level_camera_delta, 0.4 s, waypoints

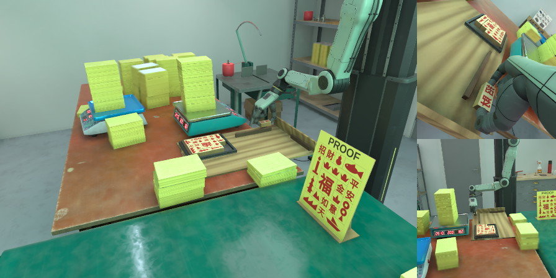R 275 619 1428, 0 100 1, -94 1 -33, 34, tips 20 20 136, 20 93 138, 8 54 76, -13 51 69. Base. Camera 1439, -2 44 90, 100 4 0

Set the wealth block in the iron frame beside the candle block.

R466467465501472498485t501514497i502486496m500500500r500501498
